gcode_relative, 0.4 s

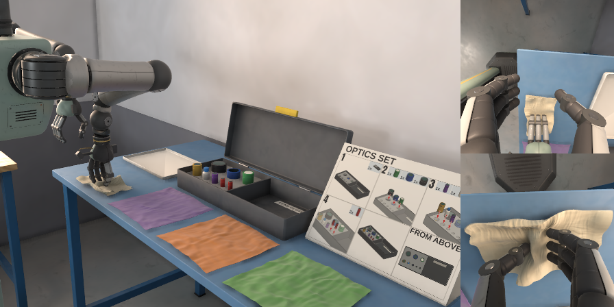R 367 52 17, -1 4 -100, 1 100 4, 25, tips 0 -20 142, 23 23 145, 0 23 145, -23 23 146. L 360 271 141, 0 0 -100, 100 -5 0, 58, tips 0 39 145, 23 -37 146, 0 -37 147, -23 -37 147. Base. Camera -426 -1441 647, 66 69 -30, 73 -69 2

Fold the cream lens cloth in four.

T1 G91 G1 X0.0 Y0.0 Z0.0 A0.0 B0.0 C0.0 S22.7
T1 M100 (thumb) 0.0 0.1 1.6
T1 M100 (index) 0.0 -0.7 1.3
T1 M100 (middle) 0.0 -1.0 1.2
T1 M100 (ring) 0.0 -1.1 0.9
T2 G91 G1 X0.0 Y0.0 Z0.0 A0.0 B0.0 C0.0 S58.8
